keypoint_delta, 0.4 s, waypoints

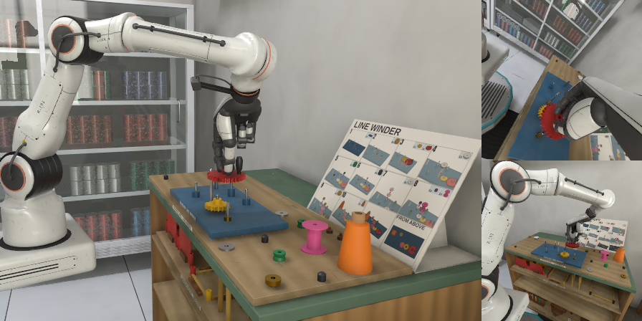R -30 222 1030, 0 100 2, -22 -2 97, 10, tips 22 50 177, 34 82 178, 8 81 178, -14 61 79, -31 59 72. Base. Camera 389, 0 20 98, 100 -2 0

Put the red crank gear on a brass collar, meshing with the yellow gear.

R505546475497499506501500487t498518494i498491498m500492496r500500500l501500500 B500500500
